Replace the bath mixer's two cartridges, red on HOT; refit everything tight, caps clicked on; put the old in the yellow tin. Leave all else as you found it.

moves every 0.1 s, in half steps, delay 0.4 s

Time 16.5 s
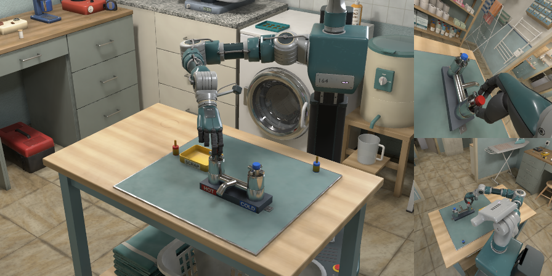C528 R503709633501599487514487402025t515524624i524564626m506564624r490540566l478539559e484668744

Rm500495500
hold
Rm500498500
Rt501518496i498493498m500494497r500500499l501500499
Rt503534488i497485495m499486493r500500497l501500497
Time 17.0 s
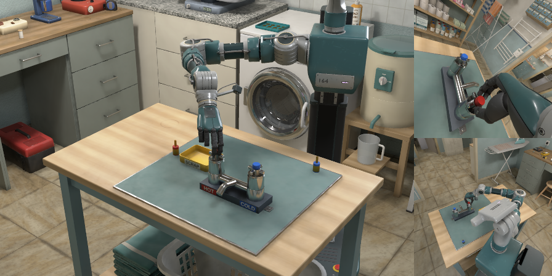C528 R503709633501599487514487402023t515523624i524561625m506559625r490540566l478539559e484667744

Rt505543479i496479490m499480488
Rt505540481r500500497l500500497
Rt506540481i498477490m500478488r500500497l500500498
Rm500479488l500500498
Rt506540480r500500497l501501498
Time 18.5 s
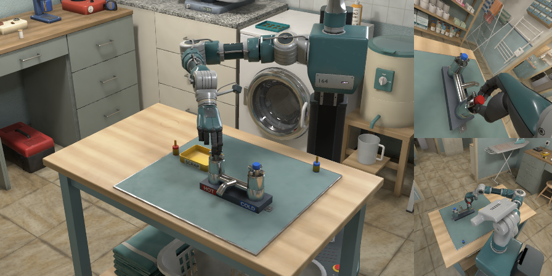C528 R503709633501599488513488402014t515529623i523561625m505557625r490542557l479541551e484668743

Rt504517495i498491497
R504498502t504516496i498492498m499494497
R504488502t504513497i498493498m499495497
R504476502502502501500t503510498i498494498m499496498
R502464501508508502500t503509498m500497499
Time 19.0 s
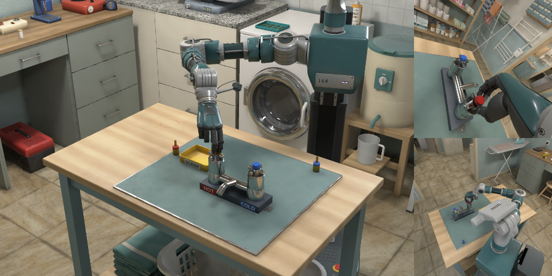C528 R503707633502599488513488402014t512529623i525559625m506555624r490543555l478542550e484667743

R502462501515514500500t502508498i498495498m500498499
R500468500515516500500t502508498m500499499
R494482504514514502500t501507498
R483500512508518502500
R471514520504526500500t501506499m500499500l500500501
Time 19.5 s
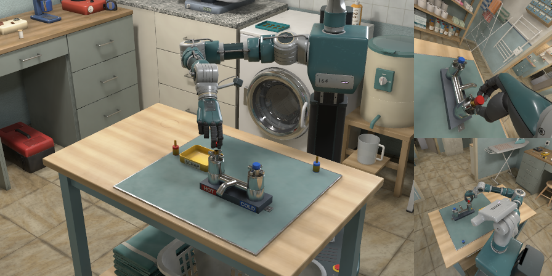C528 R503701633501600493509493401015t514528624i524560625m506555624r490544555l478542550e484667740

R457534531502532501500t502506499
R446546535502536501500r500500501
R441554537500538500500
R445556534500538500500i499495499
R453562529500538500500r500499500
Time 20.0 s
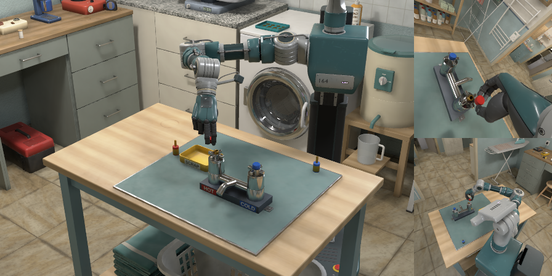C528 R497702636500600500489500401016t514527624i524560625m506556624r490544556l478542551e484667741

R468570522499538502500
R481578513499538502500t501506499
R495584506502538501500
R502582501502536501500
R502574501499532502500
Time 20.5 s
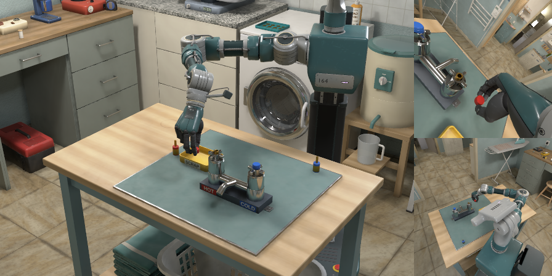C528 R485716644501600500461500408016t515527624i524561626m506556625r490543556l478542551e484665749

R501556503499522502500
R504540502500514500500
R502526501
R502522501t501504499i499496499
R502512501t500501500i500499500m501500500
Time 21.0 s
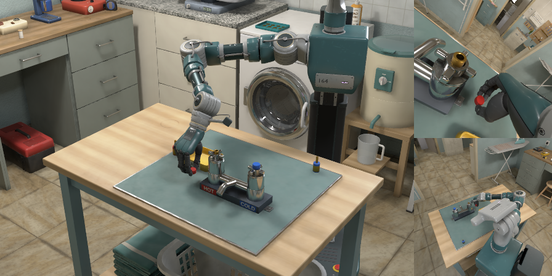C528 R483736645500600500436500423016t515527624i524560626m506556625r490543556l478542551e484670745

R504506502t500499500i500501500m500501500
Rt500499500i500502500m500502500
Rt500498500i500503500m499503500
Rt500497500i500504500m500503500
Rt501494500i500509500m500508500r500499501l500499501
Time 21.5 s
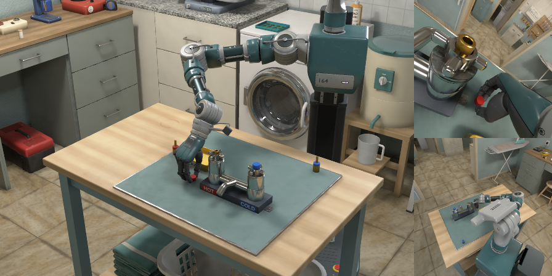C528 R483741645500600499433500426017t514526624i524560626m506556625r490543556l478542551e485673743

Rt501493500i500511500m500510500r500499504l500500503
R504502502t501492500i500511500l500499504
R504490502m501505501r500499507
R504472502500502500500t501492501i500509501m501506501l501498504
R504440502500512500500t500491500i500509500m501510500r500499504
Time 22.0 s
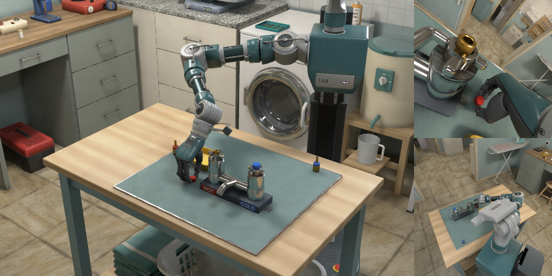C528 R483741645500600500433500426025t514524624i523565625m506563624r490542557l478541552e485673743

R505414503500522500500t500496500i500504500m500508500r500500502l501499503
R506396501500532500500t500501500e497482488
R511396496500536500500t500503500i500498500l500500502
R526404486502538501500
R546416477502538501500
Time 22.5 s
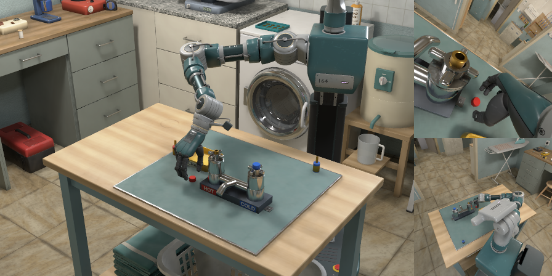C528 R483734645500600500429500430050t515512624i523580625m506576625r490540565l478539558e484672744

R565426464502538501500
R575436458500536500500
R570450460500534500500
R556466469502530501500e523500412
R538488480503524499500e516490441
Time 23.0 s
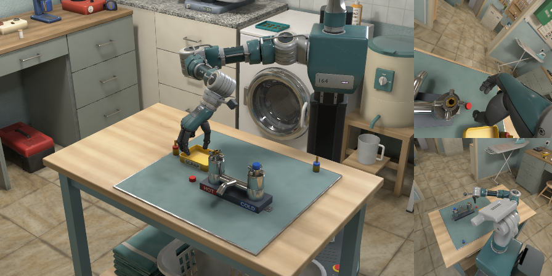C528 R488711641500600499411500455048t515515624i523578625m506578625r490541566l478539560e484671734

R526510488500518500500e508486468
R511536496500514500500e503494488
R504548500500512500500t500503500i500498500m500498500e502502496
R502546501t500504500l501500499e503510499
R504534502500504500500t500508499i500496500m500496499r500500498l501500497e502512501
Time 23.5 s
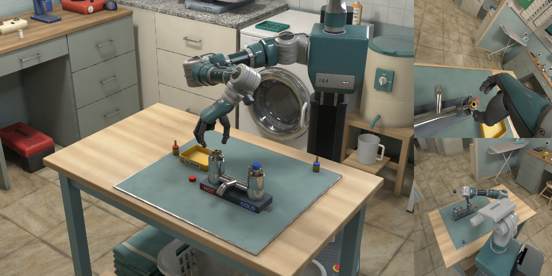C528 R502702633500600500402500479048t515515624i523578625m506578625r490541566l478539560e489673711

R504516502t500501500i500499500m500499500r500499500l501500500e498502504
Rt500504500i500497500m500497500r500500499l500501500e499500502
R502498501t500497501i500501501m500501501r500500502l500500501
Rt500501500i500498500m500498500l500500501
Rt500504500i500495500m500495500
